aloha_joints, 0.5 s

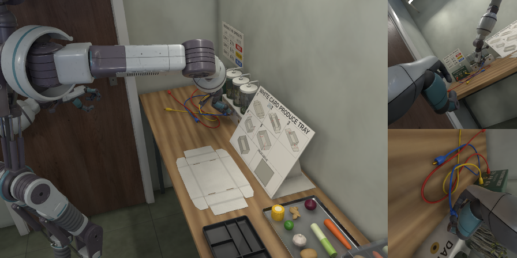R joints 100 56 -122 83 52 -32 -10, 773 -502 845, 26 -63 -74, 61 70 -38, 1, tips 25 46 132, 26 80 135, 9 56 78. L joints -10 24 -3 130 69 -31 -47, 475 110 928, 54 -47 -70, -54 46 -71, 16, tips 24 -32 133, 26 -84 135, 8 -54 93. Torso joints 538. Base. Camera -654 -1138 1730, 73 44 -53, 48 -87 -6
[-0.168, 0.415, -0.052, 2.275, 1.213, -0.541, -0.821, 0.14, 0.024, -0.032, 0.133, 0.026, -0.084, 0.135, 0.008, -0.054, 0.093, 1.747, 0.970, -2.125, 1.455, 0.911, -0.554, -0.177, 0.01, 0.025, 0.046, 0.132, 0.026, 0.080, 0.135, 0.009, 0.056, 0.078, 0.538, 0.000, 0.000, 0.000]

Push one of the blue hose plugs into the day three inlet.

[-0.167, 0.415, -0.053, 2.275, 1.212, -0.541, -0.821, 0.13, 0.024, -0.032, 0.133, 0.026, -0.083, 0.134, 0.008, -0.054, 0.093, 1.747, 0.968, -2.126, 1.448, 0.918, -0.549, -0.185, 0.00, 0.028, 0.067, 0.120, 0.030, 0.058, 0.123, 0.009, 0.056, 0.078, 0.538, 0.000, 0.000, 0.000]
